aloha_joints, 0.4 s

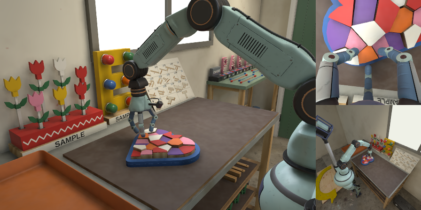R joints -3 45 79 -1 57 -65, 565 31 74, -10 -2 -99, 35 94 -6, 50, tips 0 -33 147, 29 16 147, -29 16 147. Torso joints 308. Base. Camera -70 700 481, 61 -73 -31, -77 -64 -2
[-0.060, 0.791, 1.374, -0.024, 0.987, -1.135, 0.35, 0.000, -0.033, 0.147, 0.029, 0.016, 0.147, -0.029, 0.016, 0.147, 0.308, 0.000, 0.000, 0.000]

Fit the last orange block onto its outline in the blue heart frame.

[-0.059, 0.718, 1.398, -0.021, 1.019, -1.139, 0.61, 0.000, -0.052, 0.147, 0.045, 0.027, 0.147, -0.046, 0.026, 0.147, 0.308, 0.000, 0.000, 0.000]
